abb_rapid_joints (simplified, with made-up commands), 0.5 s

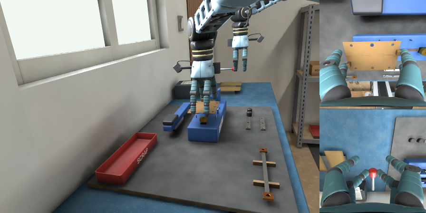R joints 123 36 -127 101 -66 71 128, 483 -162 164, 0 0 -100, -24 97 0, 57, tips 19 -37 131, 19 37 131, -19 16 131, -19 -16 131. L joints 115 50 -124 105 -78 73 -30, 478 238 120, 0 0 -100, 21 -98 0, 112, tips 20 68 131, 19 -73 127, -19 -69 129, -19 73 127. Torso joints 683. Base. Camera 195 865 336, 56 -77 -30, -82 -56 -10
T_ROB_R: MoveAbsJ [123.5,36.4,-127.1,101.5,-66.0,70.5,128.4], v10, fine, tool0;
T_ROB_R: g_MoveTo 57.3;
T_ROB_R: Set_thumb [18.6,-36.9,130.9];
T_ROB_R: Set_index [18.6,36.6,130.8];
T_ROB_R: Set_middle [-18.6,15.9,130.7];
T_ROB_R: Set_ring [-18.6,-15.7,130.7];
T_ROB_L: MoveAbsJ [114.9,50.4,-123.8,104.5,-78.2,72.7,-29.9], v10, fine, tool0;
T_ROB_L: g_MoveTo 111.7;
T_ROB_L: Set_thumb [20.0,67.6,131.0];
T_ROB_L: Set_index [18.6,-73.2,126.9];
T_ROB_L: Set_middle [-18.6,-68.8,128.6];
T_ROB_L: Set_ring [-18.6,72.9,126.9];
Set_torso [682.5];
Set_base [0.0,0.0,0.0];

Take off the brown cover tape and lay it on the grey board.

T_ROB_R: MoveAbsJ [123.6,36.4,-127.1,101.4,-65.9,70.6,128.3], v10, fine, tool0;
T_ROB_R: g_MoveTo 57.7;
T_ROB_R: Set_thumb [18.6,-37.0,130.9];
T_ROB_R: Set_index [18.6,36.9,130.8];
T_ROB_R: Set_middle [-18.6,-1.0,124.1];
T_ROB_R: Set_ring [-18.6,1.3,123.5];
T_ROB_L: MoveAbsJ [115.6,72.7,-123.4,107.7,-86.0,79.3,-45.2], v300, fine, tool0;
T_ROB_L: g_MoveTo 110.2;
T_ROB_L: Set_thumb [19.5,59.6,134.0];
T_ROB_L: Set_index [18.6,-73.5,126.8];
T_ROB_L: Set_middle [-18.6,-57.3,132.5];
T_ROB_L: Set_ring [-18.6,73.1,126.6];
Set_torso [681.4];
